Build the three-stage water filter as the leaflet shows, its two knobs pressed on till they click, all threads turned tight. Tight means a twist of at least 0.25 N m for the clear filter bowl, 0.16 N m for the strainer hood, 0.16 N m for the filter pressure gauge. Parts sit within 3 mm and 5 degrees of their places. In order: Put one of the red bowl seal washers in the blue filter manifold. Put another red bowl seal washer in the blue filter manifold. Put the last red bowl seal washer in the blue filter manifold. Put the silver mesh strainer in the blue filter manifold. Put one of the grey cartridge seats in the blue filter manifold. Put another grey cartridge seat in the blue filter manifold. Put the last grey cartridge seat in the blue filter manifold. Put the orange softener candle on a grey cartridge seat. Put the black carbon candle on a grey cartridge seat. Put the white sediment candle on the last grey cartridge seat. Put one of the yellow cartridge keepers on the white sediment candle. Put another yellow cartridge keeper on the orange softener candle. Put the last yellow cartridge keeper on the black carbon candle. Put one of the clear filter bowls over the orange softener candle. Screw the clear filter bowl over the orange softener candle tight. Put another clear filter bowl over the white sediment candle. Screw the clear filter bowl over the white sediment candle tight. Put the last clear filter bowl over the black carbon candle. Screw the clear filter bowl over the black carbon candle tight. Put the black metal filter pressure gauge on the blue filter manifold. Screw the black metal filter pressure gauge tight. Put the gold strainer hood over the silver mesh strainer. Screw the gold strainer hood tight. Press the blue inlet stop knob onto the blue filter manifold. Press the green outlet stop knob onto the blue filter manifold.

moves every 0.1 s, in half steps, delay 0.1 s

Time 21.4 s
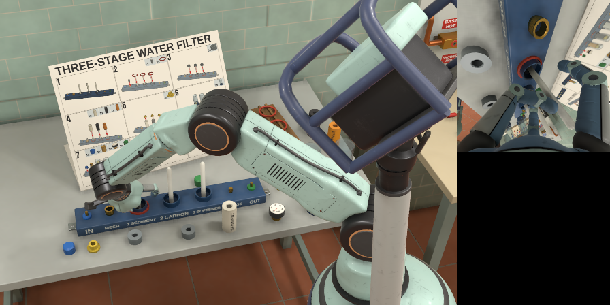C541 R439795545510582557515443581073t500529602i545526647m455526647e499690490

R511398513499492498500
R520410527500490500500
R529430541500490500500
R543450559500490500500
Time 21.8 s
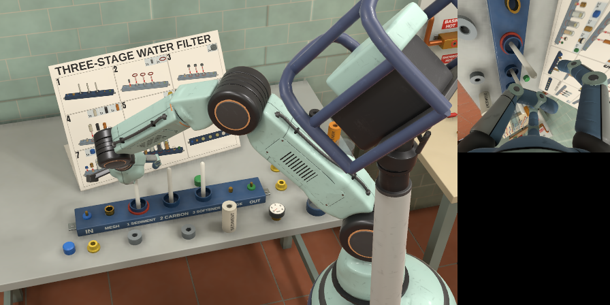C541 R443775550506582557509443581073t500529602i545526647m455526647e509677491

R556464572500488500500
R566472577500488500500
R571476580500488500500
R572480577500486500500
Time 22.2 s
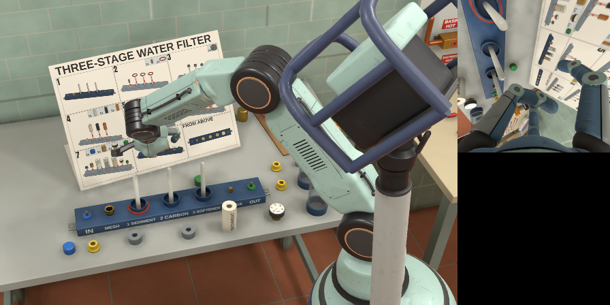C541 R457769567500582557501443582073t500529602i545526647m455526647e520669496

R576484576500486500500
R578486575500488500500
R578486575500488500500
R578490575502488499500
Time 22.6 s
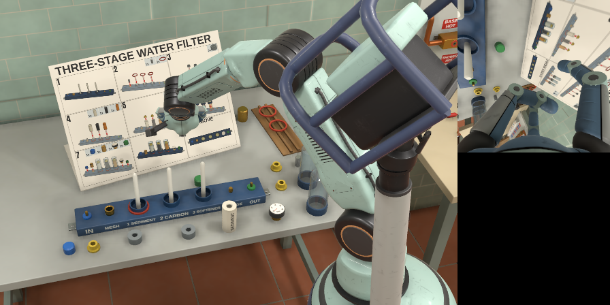C541 R474765583494582557493443582073t500528602i545526647m455526647e531663500

R580496574502488499500
R579502573500488500500
R582504574500488500500
R581508572500488500500
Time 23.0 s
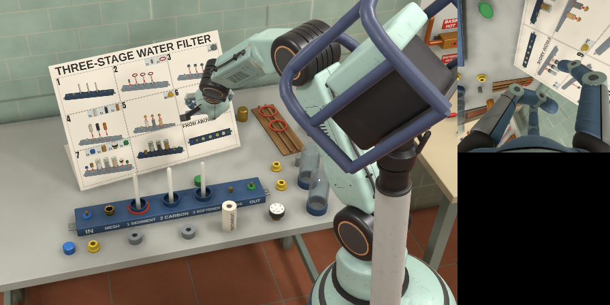C541 R493765599489582556485443581073t500529602i545526647m455526647e539662506

R581514572502488499500
R579518571502486499500
R578522569501486497500
R577524565501488497500
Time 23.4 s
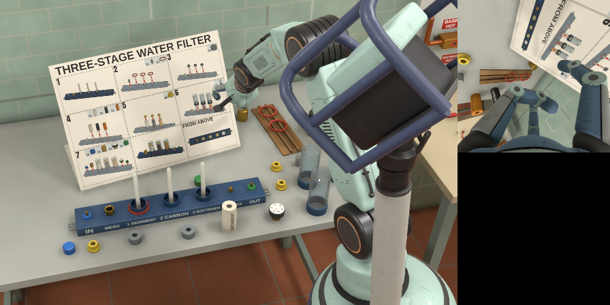C541 R510769614484582555477443579073t500528602i545526647m455526647e545664515

R579530564500488500500
R579536564500488500500
R579542564500486500500
R570552559500486500500
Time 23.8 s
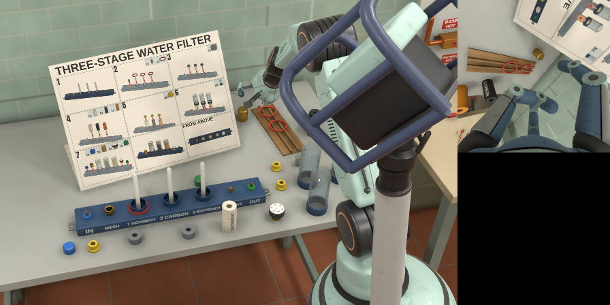C541 R528777628478582553470443577073t500529602i545526647m455526647e552671528

R562564553502488499500
R553578545502490499500
R544592536500492500500
R529590524500492500500
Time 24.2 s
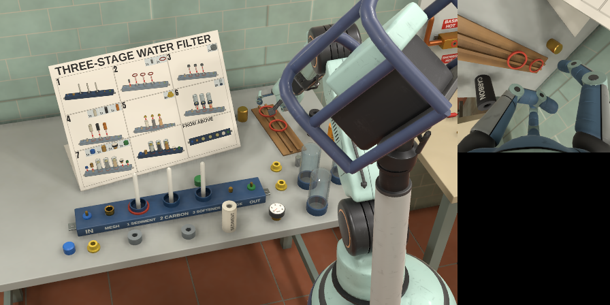C541 R540794638474582551464443574073t500529602i545526647m455526647e558683541

R517584513502494499500
R506566506502496499500
R503546503
R502524499
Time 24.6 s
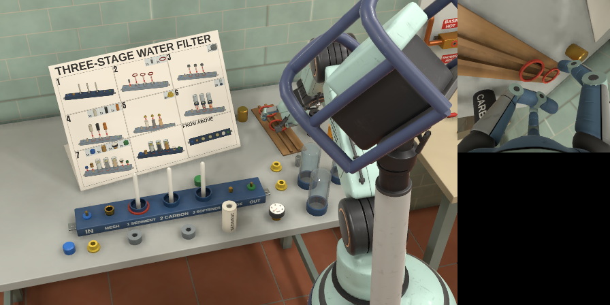C541 R543809640473582550461443572073t500529602i545526647m455526647e560694549

hold
hold
hold
R501508502
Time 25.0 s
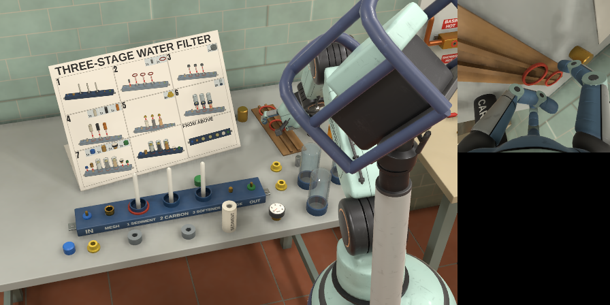C541 R543810640473582551461443572073t500529602i545526647m455526647e560694549

R501516502
R501522502
R501522502
R500518500
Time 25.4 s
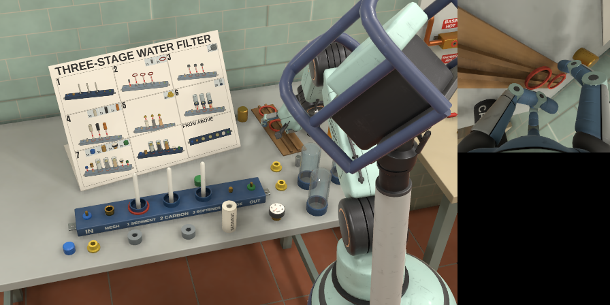C541 R543814640473582551461443572073t500528602i545526647m455526647e560697551

R500512500
R500508500
hold
hold
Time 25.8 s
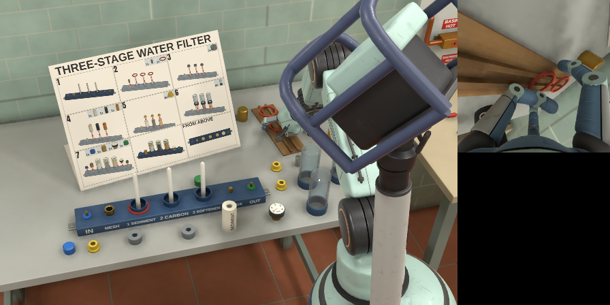C541 R543816640473582551461442572073t500529602i545526647m455526647e560699551

hold
Ri490495500m510495500
Ri490495501m510495501
Ri491495501m510495501
Ri491495500m509495500
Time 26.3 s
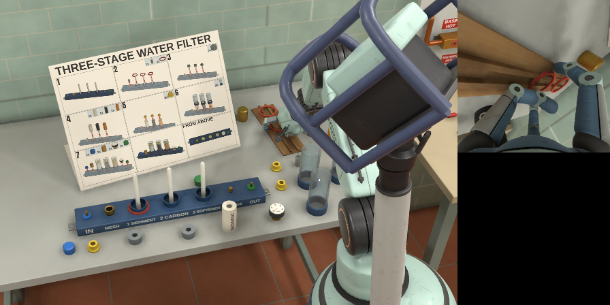C541 R543816640473582551461442572060t500529602i537521647m463521647e560699551

Ri491495500m509495500
Ri490495500m510495500
R500500500i490495499m510495499
Ri491496499m510496499
